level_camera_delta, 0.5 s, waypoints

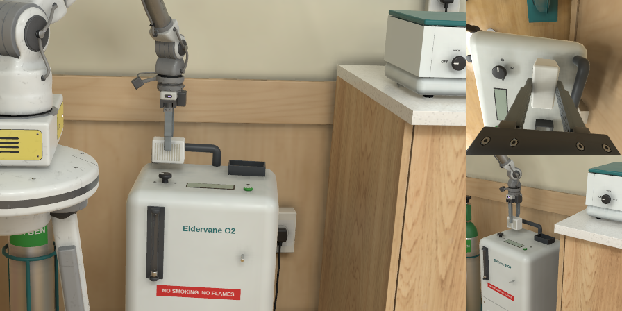R -141 487 1893, 0 100 0, 1 0 100, 39. Camera 1219, 1 26 97, 100 -4 0

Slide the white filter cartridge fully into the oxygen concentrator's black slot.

R660485510500502500497
